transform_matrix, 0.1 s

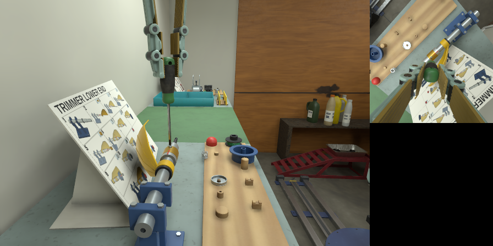R 916 388 324, 0 0 -100, 79 61 0, 31. Base. Camera 833 904 347, 9 -96 -28, -100 -9 -1
matrix: -0.614 0.789 0.000 0.916 0.789 0.614 0.004 0.388 0.003 0.002 -1.000 0.324; gripper: 0.031
base: 0.000 0.000 0.000

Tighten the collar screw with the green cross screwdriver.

matrix: -0.558 0.830 0.000 0.914 0.830 0.558 0.004 0.388 0.003 0.002 -1.000 0.318; gripper: 0.022
